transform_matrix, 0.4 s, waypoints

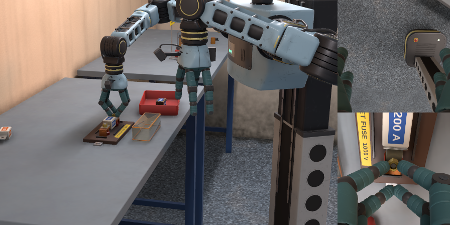R 456 -246 904, 0 0 -100, 92 -39 0, 8, tips 18 -12 130, 19 12 130, -19 6 129, -19 -6 128. L 362 359 1106, 0 0 -100, 0 -100 0, 112, tips 19 66 131, 19 -66 131, -19 -66 131, -19 66 131. Base. Camera 712 1545 1466, -23 -93 -30, -97 24 0
right matrix: 0.387 0.922 0.002 0.456 0.922 -0.387 -0.001 -0.246 0.000 0.002 -1.000 0.904; gripper: 0.008; thumb: 0.018 -0.012 0.130; index: 0.019 0.012 0.130; middle: -0.019 0.006 0.129; ring: -0.019 -0.006 0.128
left matrix: 1.000 0.000 -0.002 0.362 0.000 -1.000 0.001 0.359 -0.002 -0.001 -1.000 1.106; gripper: 0.112; thumb: 0.019 0.066 0.131; index: 0.019 -0.066 0.131; middle: -0.019 -0.066 0.131; ring: -0.019 0.066 0.131
base: 0.000 0.000 0.000

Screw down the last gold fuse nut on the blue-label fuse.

right matrix: 0.996 0.091 -0.003 0.444 0.091 -0.996 -0.002 -0.230 -0.004 0.002 -1.000 0.905; gripper: 0.000; thumb: 0.019 -0.004 0.127; index: 0.019 -0.002 0.124; middle: -0.019 -0.004 0.124; ring: -0.019 0.004 0.124
